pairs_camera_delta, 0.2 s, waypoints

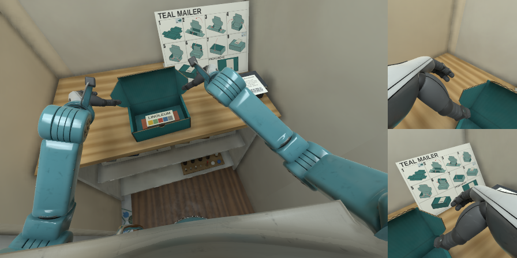R -3 -170 570, -65 2 76, 56 -66 51, 78, tips 15 0 124, 21 93 125, 4 94 125. L -283 -96 520, 30 -24 92, 93 27 -24, 77, tips 15 -1 124, 21 -93 125, 4 -93 125. Base. Head -8 57. Camera 1395, 0 -55 -83

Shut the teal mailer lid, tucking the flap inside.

R: position x=-4 y=-13 z=+1 rotation rx=-7.2 ry=-2.2 rz=+5.4 grip=+1 thumb thumb_x=+0 thumb_y=+0 thumb_z=+0 index index_x=+0 index_y=+0 index_z=+0 middle middle_x=+0 middle_y=+0 middle_z=+0 | L: position x=-3 y=-12 z=+1 rotation rx=-3.5 ry=+4.7 rz=-8.0 grip=+1 thumb thumb_x=+0 thumb_y=+0 thumb_z=+0 index index_x=+0 index_y=+0 index_z=+0 middle middle_x=+0 middle_y=+0 middle_z=+0 | base forward=+0 left=+0 turn_left=+0.0 | head pan=+0.2 tilt=+0.0
